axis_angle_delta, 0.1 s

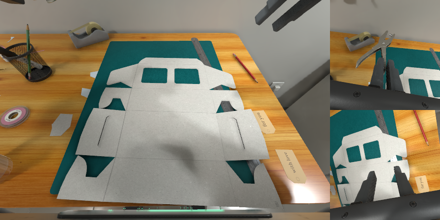R 424 -214 967, 30 29 -91, 2 -96 -29, 36. L 498 247 993, 83 -13 -55, -15 -99 0, 7. Base. Head 0 54. Camera 112 1 1092, 58 0 -81, 0 -100 0

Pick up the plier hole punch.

right position: -3.0 -1.5 -2.9; rotation: 0.64 0.59 0.50 18.5
left position: 4.4 -2.9 -3.0; rotation: 0.13 0.22 0.97 8.1; gripper: 0.0
base: 0.0 0.0 0.0
